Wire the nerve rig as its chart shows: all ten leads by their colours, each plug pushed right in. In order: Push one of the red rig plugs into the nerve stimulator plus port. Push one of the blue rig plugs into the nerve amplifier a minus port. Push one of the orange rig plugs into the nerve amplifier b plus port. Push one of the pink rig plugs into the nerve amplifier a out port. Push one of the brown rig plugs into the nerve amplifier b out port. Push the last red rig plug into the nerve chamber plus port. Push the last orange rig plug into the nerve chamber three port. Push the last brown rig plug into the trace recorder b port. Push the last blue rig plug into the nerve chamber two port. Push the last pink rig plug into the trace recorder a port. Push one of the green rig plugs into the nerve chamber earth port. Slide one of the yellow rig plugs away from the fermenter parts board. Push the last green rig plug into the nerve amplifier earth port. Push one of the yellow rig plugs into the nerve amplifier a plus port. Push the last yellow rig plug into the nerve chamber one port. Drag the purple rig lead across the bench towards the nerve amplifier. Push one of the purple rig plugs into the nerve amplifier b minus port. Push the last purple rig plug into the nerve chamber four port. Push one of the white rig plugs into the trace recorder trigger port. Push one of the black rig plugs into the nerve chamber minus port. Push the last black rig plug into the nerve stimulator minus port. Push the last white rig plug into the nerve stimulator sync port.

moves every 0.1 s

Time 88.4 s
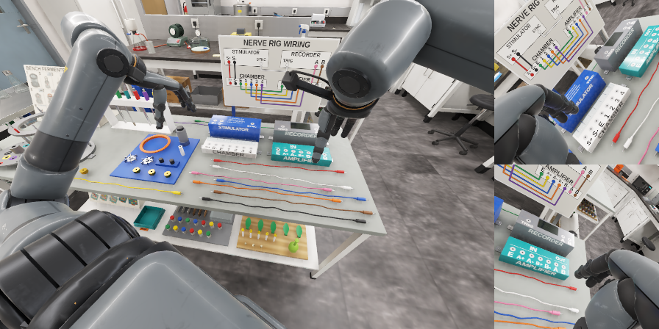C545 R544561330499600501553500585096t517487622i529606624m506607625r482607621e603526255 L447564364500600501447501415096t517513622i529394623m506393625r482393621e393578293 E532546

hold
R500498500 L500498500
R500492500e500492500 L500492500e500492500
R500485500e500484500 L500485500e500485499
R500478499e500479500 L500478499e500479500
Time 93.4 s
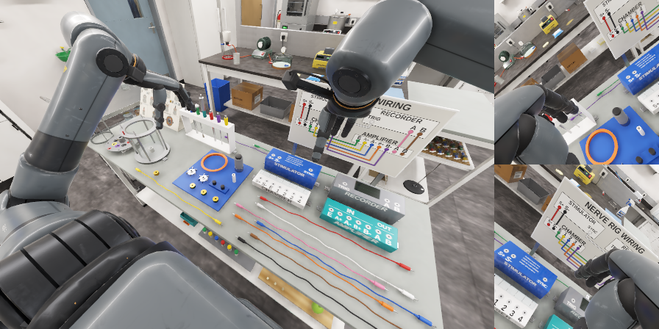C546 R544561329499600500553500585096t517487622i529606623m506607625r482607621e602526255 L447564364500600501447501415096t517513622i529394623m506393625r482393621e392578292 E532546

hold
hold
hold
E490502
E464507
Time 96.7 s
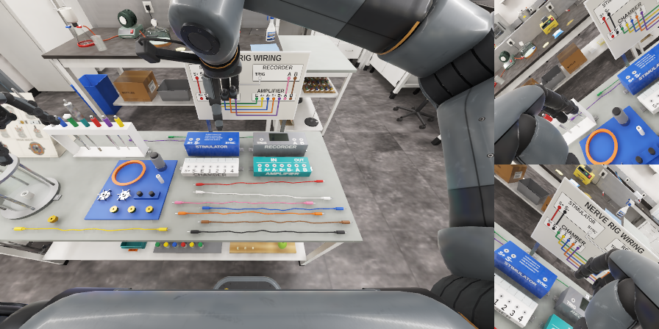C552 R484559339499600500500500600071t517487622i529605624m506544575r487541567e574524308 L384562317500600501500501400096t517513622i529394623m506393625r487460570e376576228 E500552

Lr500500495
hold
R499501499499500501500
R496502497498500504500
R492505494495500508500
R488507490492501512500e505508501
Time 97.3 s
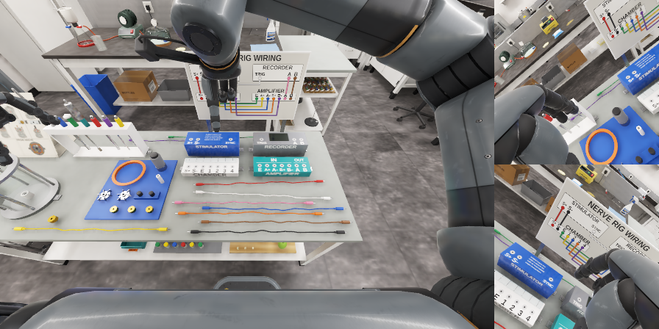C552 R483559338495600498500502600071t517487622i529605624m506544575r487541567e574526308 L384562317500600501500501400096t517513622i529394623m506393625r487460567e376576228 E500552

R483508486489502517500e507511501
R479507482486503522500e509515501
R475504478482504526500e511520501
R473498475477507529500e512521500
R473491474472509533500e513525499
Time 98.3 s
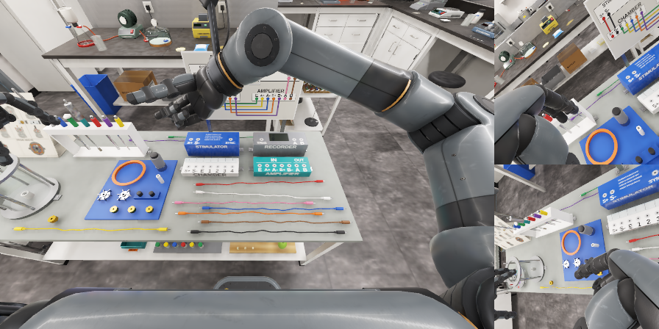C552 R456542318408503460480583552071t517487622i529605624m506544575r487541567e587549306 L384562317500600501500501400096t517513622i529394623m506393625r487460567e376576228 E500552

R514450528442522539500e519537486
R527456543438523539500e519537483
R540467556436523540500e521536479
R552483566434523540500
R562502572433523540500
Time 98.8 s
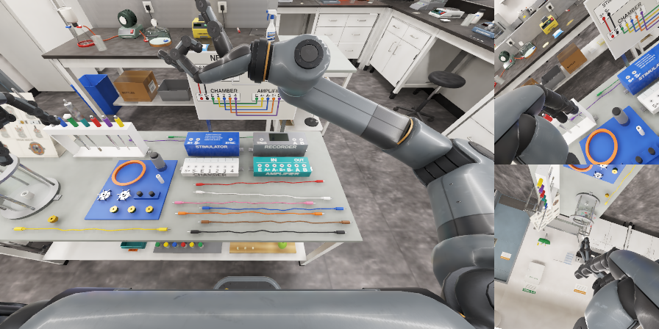C552 R474520345434437542425562476071t517487622i529605624m506544575r487541567e598566297 L384562317500600501500501400096t517513622i529394623m506393625r487460567e376576228 E500552

R569523572434523541500
R575544567435523541500
R578562558438525541500
R580575544441527540500
R580585530443529539500e515519467
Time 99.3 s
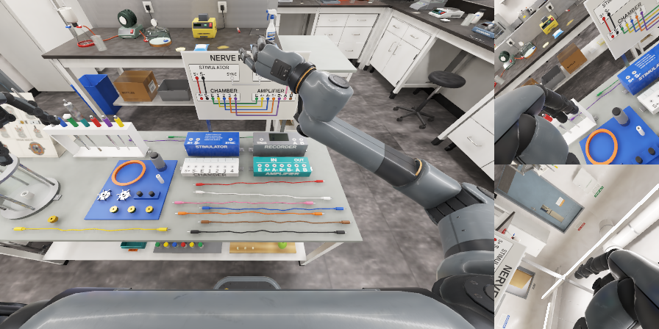C552 R516548380497507600406465499071t517487622i529605623m506544575r487541567e606581281 L384562317500600501500501400096t517513622i529394623m506393625r487460567e376576228 E500552

R579589515447531537500e515513468
R577588500452533534500e514510468
R573584487456535531500e514506468
R568577478461535527500e513502470
R562567471466535523500e512500473
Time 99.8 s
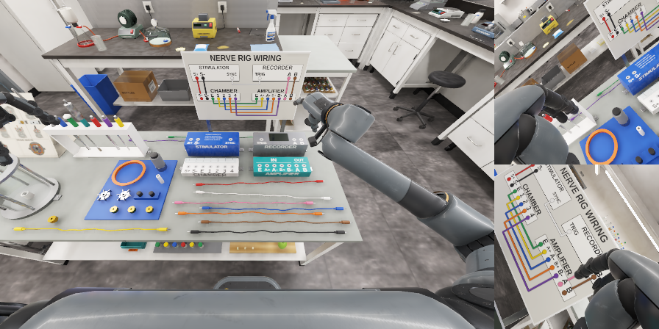C552 R556596377513584552462456581071t517487622i529605624m506544575r487541567e614585264 L384562317500600501500501400096t517513622i529394623m506393625r487460567e376576228 E500552

R555556467471533519500e510498476
R547545467476529514500e509496479
R539535469480525511500e507495483
R530527473484521508500e505496487
R522519479488517505500e504495491
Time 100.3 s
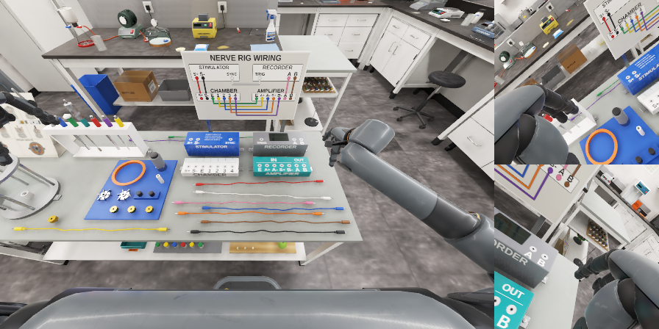C552 R579620359502600508517492598071t517487622i529605624m506544575r487541567e619584252 L384561317500600501500501400096t517513622i529394623m506393625r487460567e376576228 E500552

R515512486492511503500
R508506492496506501500
hold
hold
hold
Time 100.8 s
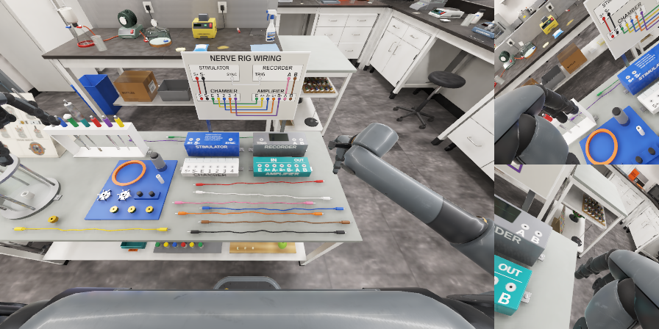C552 R583623355500600500528500596071t517487622i529605623m506544575r487541567e620583250 L384562317500600501500501400096t517513622i529394623m506393625r487460567e376576228 E500552

R500502500t500504501i499491501 L510503502500500499500t500496501i500503501m500504500
R500505500t500509502i499486502 L522507504501500497500t500491502i499509501m500509500
R500509500t500510501i499485497 L534511508502501496500t500487502i499511501m500512500
R500511500t500512500i499487491 L542514513502501494500t500488501i499512500m500512500
R500511500t500511495i499488486 L544514521502501494500i499511500m500512500
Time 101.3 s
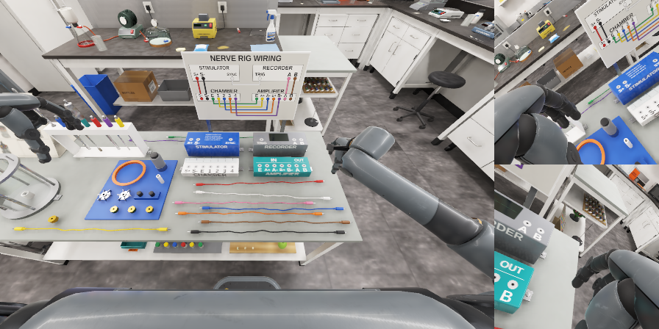C552 R583626355500600500528500596052t517497624i527588623m506544575r487541567e619585250 L395566320504600502500502400082t517503624i528405625m506404625r487460567e376577229 E500552

R500511500t500512488i499489488 L542514527503501494500i499511500m500512500
R500512500t500512485i499490493 L541514529503501494500i499511500m500512500
R500512500t500511489i499490498 L541514529503501494500t500497498i499511500m500512500
R500511500t500511495i499489500 L542514528503501495500t500492499i499512500m500512500e495484519
R500511500t500510498i500495500 L543514526503501494500t500490500i499511500m500511500e496482521
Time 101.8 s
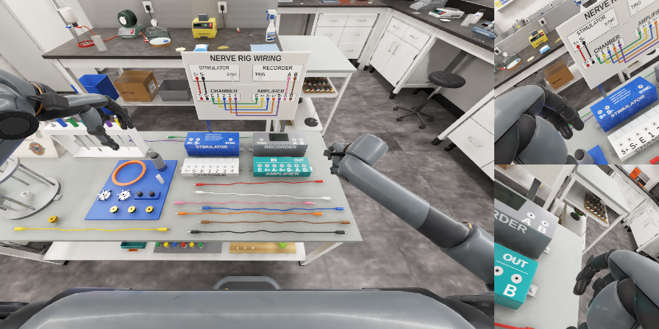C552 R583632355500600500528500596024t517517609i526570609m506544575r487541567e618587249 L418573335515599506498506400055t517495624i526423625m506423625r487460567e374571238 E500552

R500512500499500500500t500509500 L544514524503501494500t500488500i499506500m500505500
R500512500t501503499i500495498m500500498r500500499 L544515522503501494500t500489500i500503500m500503500
R500511500t500497500i500498500m500500499 L546515520503501493500t500489500
R500511500t500501500 L547515517504501493500t500497499i500503499m500503499r500500499
R500511500t499503500m500500501 L548515513504501493500t501487497i499508498m500508497r500500497
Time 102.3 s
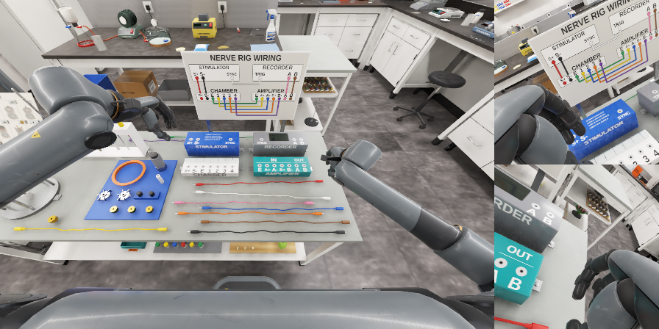C552 R583639355500600499528500596013t518524608i525564609m506544574r487541566e616589249 L445582347526596510497511401029t517478624i525432625m506432624r487460567e374566252 E500552

R500511499t500504500 L549516510503501493500t500497500i500499500m500499500r500499500
R500511499t501505498i500494497m500500499 L550516508503501493500t500492499i500502500m500502500r500500499
R500512500t501511495i499488494m500500497r500500497 L550517505503501493500t499503502i500496501m500496502r500500501
R500512500t500501500i500501500m500500501r500500501 L550517501503501493500t499503501
R500511499t499497502m500500502 L550516498503501493500r500500501
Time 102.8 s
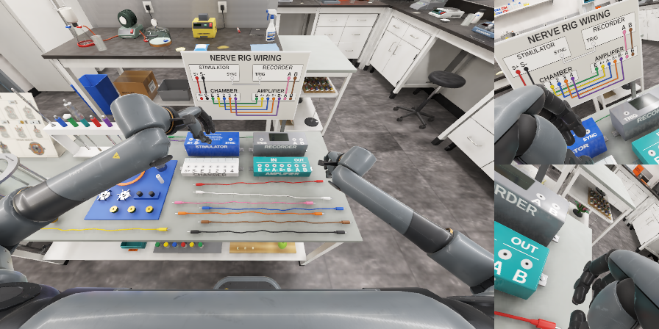C552 R583645355500600499528501596000t518534605i525557605m506544573r487541565e615592249 L472591351538592513497516401024t517473624i525433625m506433625r487460566e384580268 E500552

R500511499m500500502r500500502 L550516495503501493500m500499500
R500511500i500503501e499501500 L549516492503501493500i500499500
R500511500i500501501 L548516488503501493500
R500511500 L547516485503501494500
R500512499 L546516481503501494500
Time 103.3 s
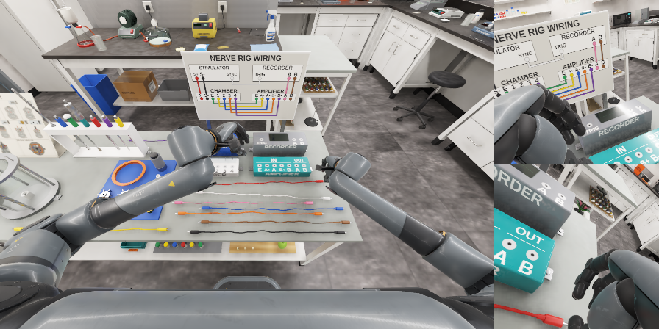C552 R583652355500600499528501596009t517529608i526564609m506544575r487540567e614593248 L499600346549586517497521402027t517475624i525431625m506432625r487460567e399596274 E500552

R500511500 L546515480503501494500e529525500
R500511500 L547516486503501493500e531522502
R500511500 L548516494502501493500e534520504
R500512500 L549517501502501493500e537517504
R500512500 L547516504503501494500e536514504
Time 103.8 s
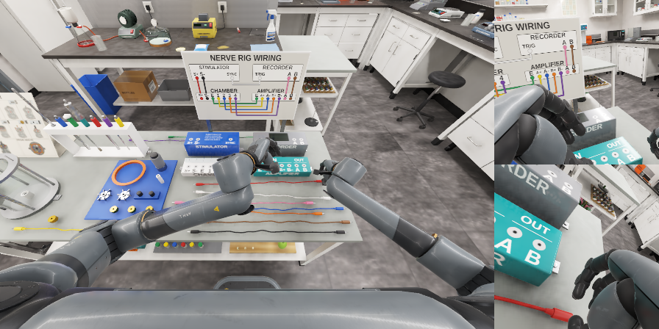C552 R583658355500600499528501596009t517529608i526564609m506544575r487540567e612596248 L525608341559578520499525403027t517475624i526431625m506432625r487460567e417608276 E500552

R500509500 L538513504502501495500
R500506500 L527510504501501496500
L514505503
L504501501501500499500
hold
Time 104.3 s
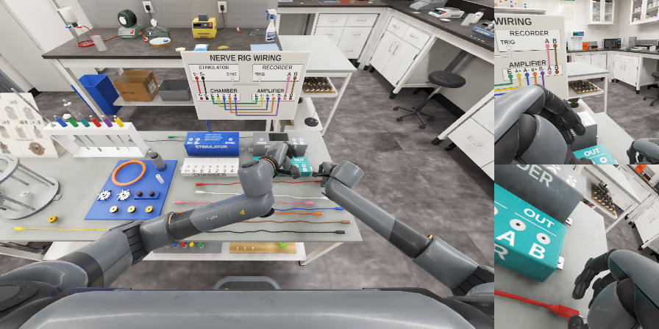C552 R583661355500600499528501596009t517529608i526564609m506544575r487540567e611597248 L538613343563575521499528404027t517475624i526431625m506432625r487460567e427611276 E500552

hold
hold
hold
R501501500
R502503501500501500500
R502504501500502500500
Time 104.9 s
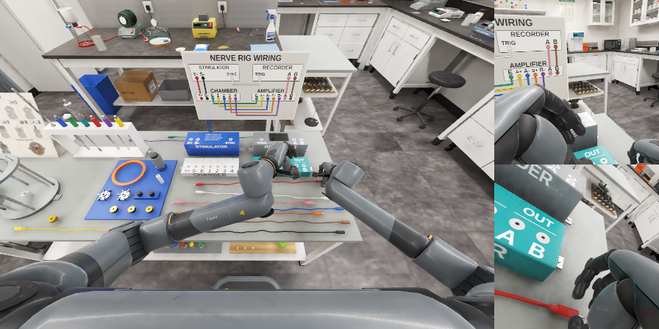C552 R583661355500600499528500596009t517529608i526564609m506544575r487540567e611597249 L538613343563574521499528404027t517475624i526431625m506432625r487460567e427611276 E500552

R502504502500502500500
R503505502
R502505501500501500500
R501505500
R500505500
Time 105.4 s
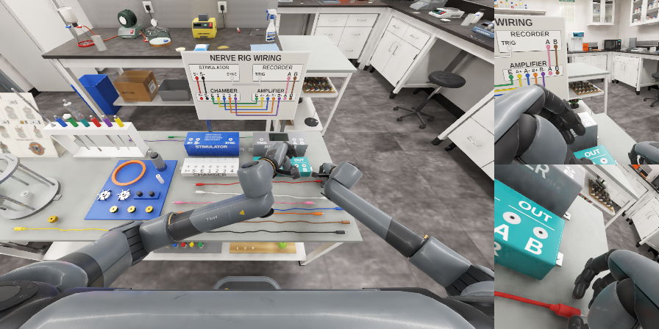C552 R584663356500600499531501595009t517529608i526564609m506544575r487540567e610599249 L537613343563574521499528404027t517475624i526431625m506432625r487460567e427611276 E500552

R500506500
R500506500
R500506500
R500500500
hold
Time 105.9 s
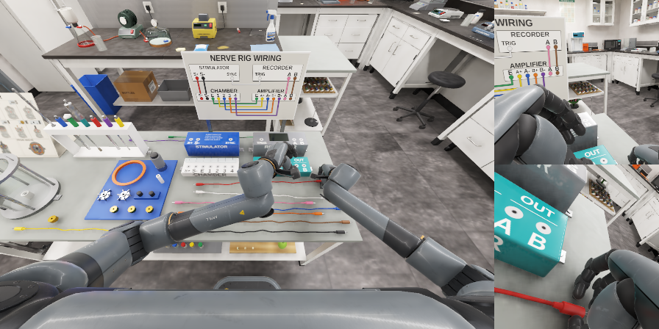C552 R585666356500600499531501595009t517529608i525564609m506544575r487540567e609599250 L538613343563574521499528404027t517475624i526431625m506432625r487460567e427611277 E500552

hold
hold
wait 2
Rt500501500i500499500
Rt500505500i499495500
hold
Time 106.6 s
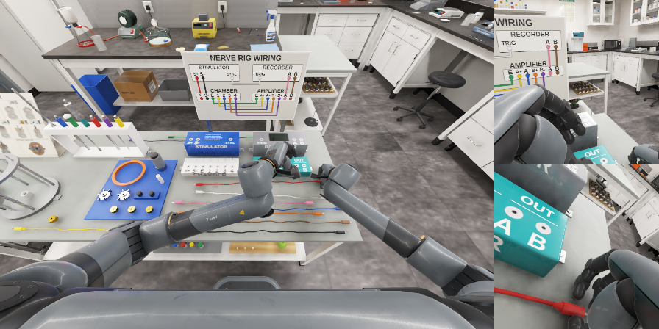C552 R585666356500600499531501595007t517530608i525562609m506544575r487540567e609599249 L537613343563574521499528404027t517475624i526431625m506432625r487460567e427611276 E500552

R500501500i499495500
Rt500502500i499495500
R500502499t500502500i499495500
Rt501499499i500499499m500500499
R500502499t501501498i500498498m500500497r500500498
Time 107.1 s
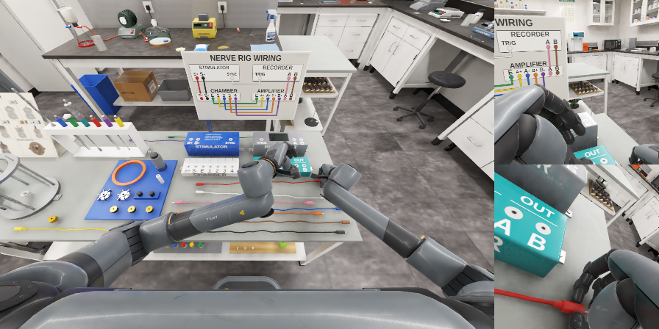C552 R585666356500600500531500595000t517533608i525557609m506544575r487540567e609599249 L538613343563574521499528404027t517475624i526431625m506432625r487460567e427611276 E500552

Rt501503498i500497497r500500497
Rm500500497r500500497
R500500500t501505499i500496499m500500497r500500497
Rm500500497r500500497
Rm500500497r500500497
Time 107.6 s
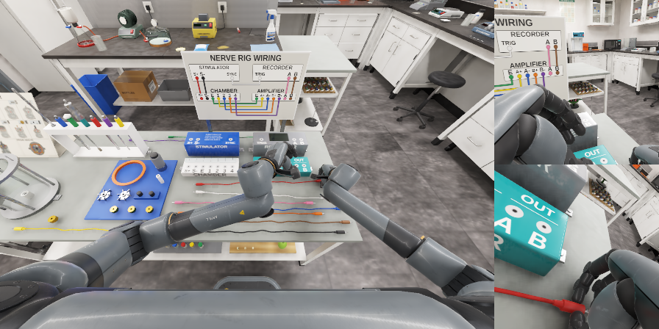C552 R585666356500600499531501595000t517533607i525556608m506544570r487541562e609599249 L538613343563574521499528404027t517475624i526431625m506432625r487460567e427611276 E500552

Rt501505498i500495498m500500497r500500497
R500493500t501508497i499492497m500500497r500500497
R500483500t501509496i499492496m500500497
R497470499499500502500t501510496i499491495m500500497r500501498
R492462497497500507500t502510496m500501498
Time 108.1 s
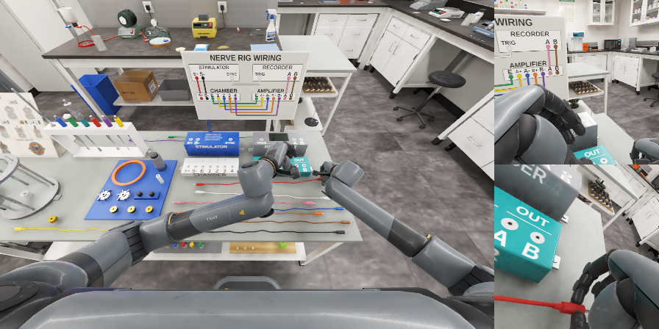C552 R584659356499600499531501595000t516534607i525555608m506544565r487541558e611597249 L537613343563574521499528404027t517475624i526431625m506432625r487460567e427611276 E500552

R487464495495500511500m500501498
R483473494493500514500r500501499
R481481494492499515500
R481486493492499516500
R481488493492500516500
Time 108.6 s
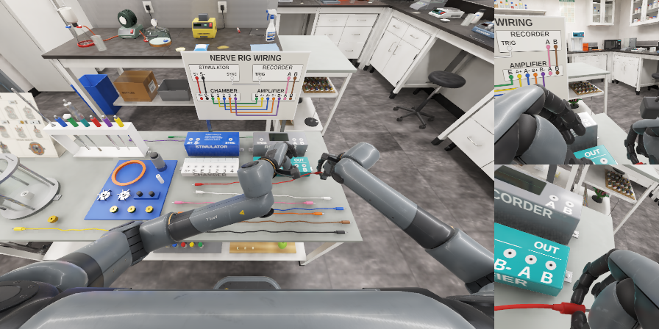C552 R574645352474596487527520594000t516534607i525555608m506545563r486542557e614592249 L537613343563574521499528404027t517475624i526431625m506432625r487460567e427611276 E500552

R481489493492500516500
R480488493493500516500
R481488493493500516500
R481489492492500516500
R481490492492499516500e499500502
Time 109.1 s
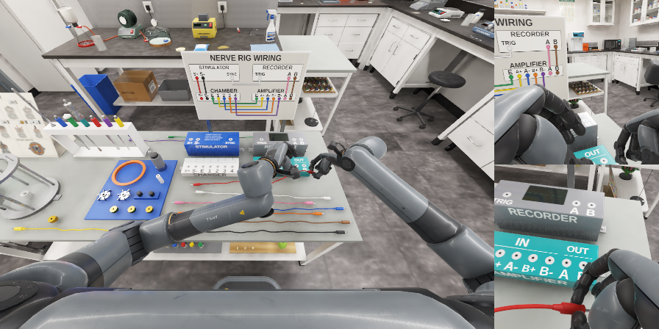C552 R563639347448581475518540590000t516534607i525555608m506545563r486542557e614593250 L537613343563574521499528404027t517475624i526431625m506432625r487460567e427611276 E500552

R481490493493499516500
R481489493493500515500
R483491494493500513500
R488493495495500510500 L500500500
R493496497497500506500 L511512500
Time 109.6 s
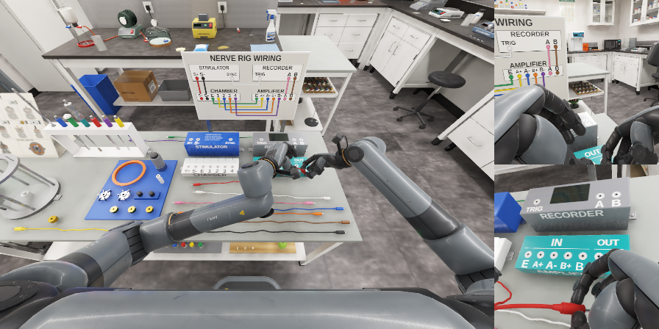C552 R554634344430563466506553585000t516534607i525555608m506545563r486542557e612595251 L537613343563574521499528404027t517475624i526431625m506432625r487460567e427611276 E500552

L525528499
R500500500500500501500 L524526499
L512511499
hold
R499499500 L498500500
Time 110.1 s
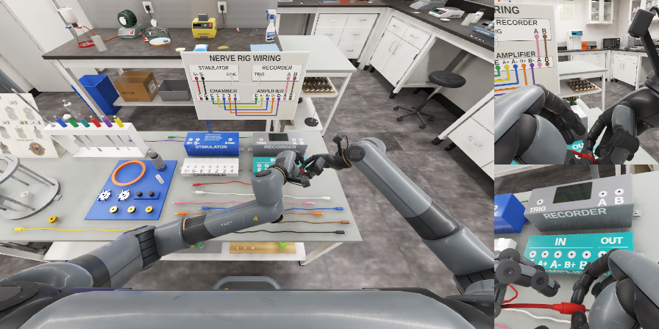C552 R552633343428560465504554584000t516534607i525555608m506545563r486542557e611595251 L545622343563575521499528404027t517475624i526431625m506432625r487460567e434614274 E500552

hold
hold
hold
L504507500
L507513500
